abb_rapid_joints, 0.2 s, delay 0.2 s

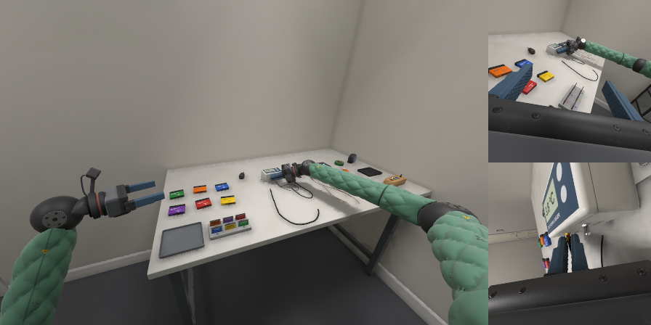R joints 67 58 -71 80 -45 45 6, 942 -386 36, 44 79 -43, 4 -50 -87, 7. L joints 22 25 0 133 -99 67 -9, 644 150 227, 44 -90 -8, -88 -44 14, 110. Torso joints 528. Camera 151 -24 522, 89 -21 -41, -23 -97 0
T_ROB_R: MoveAbsJ [66.9,58.4,-70.9,80.2,-45.2,45.1,6.5], vmax, fine, tool0;
T_ROB_R: g_MoveTo 7.3;
T_ROB_L: MoveAbsJ [22.3,25.2,-0.3,132.9,-98.6,67.1,-9.4], vmax, fine, tool0;
T_ROB_L: g_MoveTo 110.0;
Set_torso [528.4];

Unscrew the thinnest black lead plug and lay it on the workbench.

T_ROB_R: MoveAbsJ [74.0,59.0,-78.4,83.0,-59.7,44.7,14.5], vmax, fine, tool0;
T_ROB_R: g_MoveTo 0.3;
T_ROB_L: MoveAbsJ [22.3,25.1,-0.3,132.8,-98.6,67.1,-9.5], vmax, fine, tool0;
